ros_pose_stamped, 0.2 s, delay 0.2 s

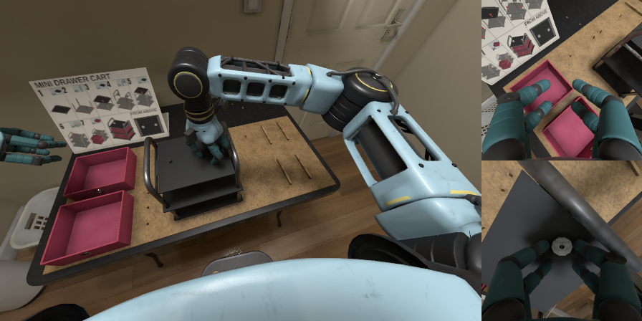R 416 18 228, 0 0 -100, -67 -74 0, 33, tips 18 -25 131, 19 24 131, -19 24 131, -19 -24 131. L 469 409 278, 47 -33 -82, -58 -82 0, 30, tips 19 22 131, 19 -24 131, -19 -23 131, -19 22 131. Base. Camera 124 -12 591, 57 -11 -82, -19 -98 0
right_pose: {position: {x: 0.4163, y: 0.0184, z: 0.2285}, orientation: {x: -0.933, y: 0.360, z: 0.000, w: 0.001}}
right_gripper: {position: 0.0330}
right_thumb: {thumb_x: 0.0183, thumb_y: -0.0249, thumb_z: 0.1309}
right_index: {index_x: 0.0186, index_y: 0.0242, index_z: 0.1315}
right_middle: {middle_x: -0.0186, middle_y: 0.0239, middle_z: 0.1311}
right_ring: {ring_x: -0.0186, ring_y: -0.0235, ring_z: 0.1310}
left_pose: {position: {x: 0.4691, y: 0.4091, z: 0.2778}, orientation: {x: 0.909, y: -0.288, z: 0.287, w: 0.090}}
left_gripper: {position: 0.0298}
left_thumb: {thumb_x: 0.0190, thumb_y: 0.0224, thumb_z: 0.1313}
left_index: {index_x: 0.0186, index_y: -0.0236, index_z: 0.1314}
left_middle: {middle_x: -0.0186, middle_y: -0.0230, middle_z: 0.1312}
left_ring: {ring_x: -0.0186, ring_y: 0.0224, ring_z: 0.1306}
base: {forward: 0.0000, left: 0.0000, turn_left: 0.000}

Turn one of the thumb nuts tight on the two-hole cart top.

right_pose: {position: {x: 0.4162, y: 0.0184, z: 0.2285}, orientation: {x: -0.933, y: 0.361, z: 0.000, w: 0.001}}
right_gripper: {position: 0.0223}
right_thumb: {thumb_x: 0.0183, thumb_y: -0.0199, thumb_z: 0.1309}
right_index: {index_x: 0.0186, index_y: 0.0182, index_z: 0.1314}
right_middle: {middle_x: -0.0186, middle_y: 0.0190, middle_z: 0.1311}
right_ring: {ring_x: -0.0186, ring_y: -0.0192, ring_z: 0.1309}
left_pose: {position: {x: 0.4692, y: 0.4090, z: 0.2775}, orientation: {x: 0.909, y: -0.288, z: 0.287, w: 0.090}}
left_gripper: {position: 0.0297}
left_thumb: {thumb_x: 0.0190, thumb_y: 0.0226, thumb_z: 0.1313}
left_index: {index_x: 0.0186, index_y: -0.0231, index_z: 0.1315}
left_middle: {middle_x: -0.0186, middle_y: -0.0236, middle_z: 0.1313}
left_ring: {ring_x: -0.0186, ring_y: 0.0226, ring_z: 0.1306}
